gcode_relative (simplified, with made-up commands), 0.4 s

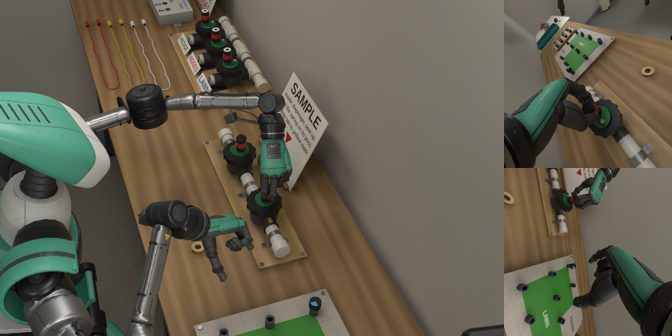R 469 -250 247, 32 -39 -87, 77 64 0, 56, tips 15 -2 124, 15 95 125, 6 43 74, -10 40 66, -21 39 59. L 626 28 136, -1 0 -100, 18 98 0, 17, tips 22 -30 124, 24 -63 124, 6 -63 125, -10 -43 55, -22 -42 50. Base. Camera 230 -1069 1317, 22 69 -69, 96 -28 3

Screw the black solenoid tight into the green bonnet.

T1 G91 G1 X0.0 Y0.0 Z0.0 A0.0 B0.0 C0.0 S57.0
T2 G91 G1 X0.7 Y0.2 Z0.1 A-0.2 B0.1 C-4.4 S2.5
T2 M100 (thumb) -1.7 -0.2 -1.0
